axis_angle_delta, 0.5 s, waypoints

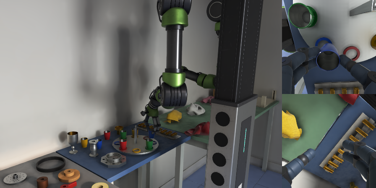R 413 -277 1003, 0 0 -100, -65 76 0, 47, tips 0 -33 146, 12 31 147, -12 31 147. L 347 15 889, -1 2 -100, 98 -17 -2, 31, tips 0 24 145, 12 -24 146, -12 -24 147. Base. Camera -530 1118 1410, 64 -74 -21, -75 -66 1

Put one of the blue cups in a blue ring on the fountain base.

right position: 0.0 0.0 0.0; gripper: 4.7; thumb: 0.0 0.0 0.0; index: 0.0 0.0 0.0; middle: 0.0 0.0 0.0
left position: -1.2 0.0 -2.1; rotation: -0.25 0.26 -0.93 1.6; gripper: 1.6; thumb: 0.0 -0.8 -0.2; index: 0.0 0.7 -0.2; middle: 0.0 0.8 -0.2
